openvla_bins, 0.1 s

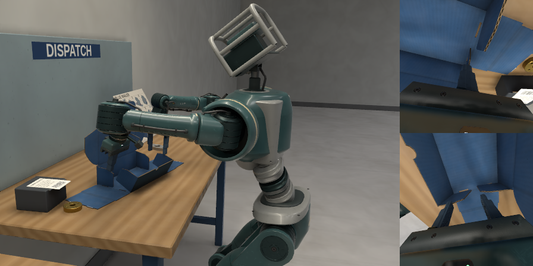R -179 70 1501, -9 96 25, -88 -19 43, 64. L -336 129 1331, -30 89 34, -42 20 -89, 0. Base. Camera 515, 2 -97 -23

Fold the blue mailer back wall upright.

122 130 132 127 128 126 149 128 128 128 128 128 128 0 128 128 128
